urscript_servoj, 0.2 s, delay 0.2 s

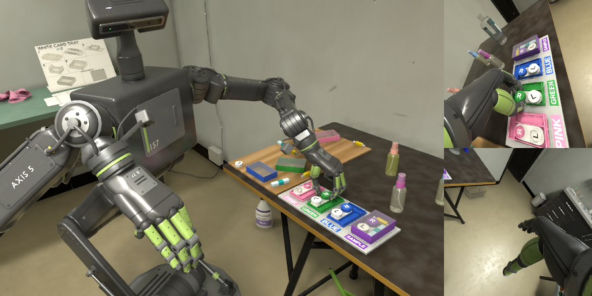R joints 46 75 -12 131 77 -98 42, 380 -328 249, 0 0 -100, 100 0 0, 96, tips 15 -12 123, 21 106 124, 4 106 125, -13 107 122, -28 104 102. L joints 60 58 -72 119 40 -73 64, 474 222 35, -1 1 -100, -100 -1 1, 20, tips 16 -30 124, 24 -65 125, 6 -65 125, -10 -43 56, -22 -42 50. Torso joints 300. Base. Camera 709 -628 620, -51 74 -44, 84 53 -8
servoj([0.8110, 1.3068, -0.2049, 2.2784, 1.3516, -1.7138, 0.7418]) # right
rq_move(0) # right
set_thumb([0.015, -0.012, 0.123]) # right
set_index([0.021, 0.106, 0.124]) # right
set_middle([0.004, 0.106, 0.125]) # right
set_ring([-0.013, 0.107, 0.122]) # right
set_little([-0.028, 0.104, 0.102]) # right
servoj([1.0416, 1.0063, -1.2600, 2.0805, 0.6922, -1.2737, 1.1217]) # left
rq_move(201) # left
set_thumb([0.016, -0.030, 0.124]) # left
set_index([0.024, -0.065, 0.125]) # left
set_middle([0.006, -0.065, 0.125]) # left
set_ring([-0.010, -0.043, 0.056]) # left
set_little([-0.022, -0.042, 0.050]) # left
set_torso([0.300])
set_base([0.000, 0.000, 0.0000])

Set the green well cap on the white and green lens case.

servoj([0.8126, 1.3058, -0.2061, 2.2780, 1.3510, -1.7152, 0.7416]) # right
servoj([1.1368, 1.1076, -1.3400, 1.9031, 1.2852, -0.8375, 0.0910]) # left
rq_move(239) # left
set_thumb([0.017, -0.046, 0.119]) # left
set_index([0.023, -0.058, 0.123]) # left
set_middle([0.006, -0.056, 0.122]) # left
set_ring([-0.010, -0.044, 0.055]) # left
set_little([-0.021, -0.041, 0.051]) # left
set_base([0.000, 0.000, -0.0001])
